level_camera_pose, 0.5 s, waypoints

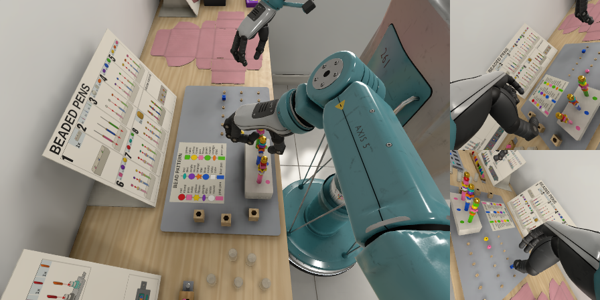R 66 447 605, 0 100 0, -88 0 -47, 27, tips 15 26 124, 23 68 126, 6 68 125. L 51 410 282, 0 100 0, 94 0 -35, 40, tips 15 -9 116, 15 -84 116, 6 -44 74. Base. Camera 660, -1 84 55, 100 1 0
R517612401500600500412500453027t500500500i500500500m500500500 L513603320500600500594500465040t500500500i500500500m500500500 B500500500

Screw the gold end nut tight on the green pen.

R517612401500600500412500453028 L516607308500600500585500448040
